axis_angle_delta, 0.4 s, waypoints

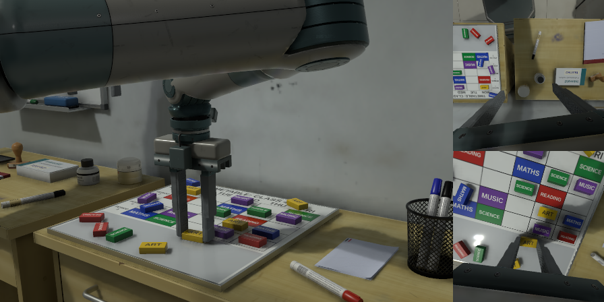R 513 -302 777, 0 0 -100, -2 -100 0, 44. L 724 107 993, 0 0 -100, 0 100 0, 128. Base. Camera -201 -762 1107, 86 47 -22, 48 -88 -3

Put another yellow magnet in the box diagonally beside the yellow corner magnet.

right position: 2.2 1.1 2.7; rotation: -0.08 -0.38 0.92 0.5; gripper: 4.1
left position: 0.0 0.0 0.0; rotation: -0.63 -0.77 0.04 0.1
base: 0.0 0.0 0.0
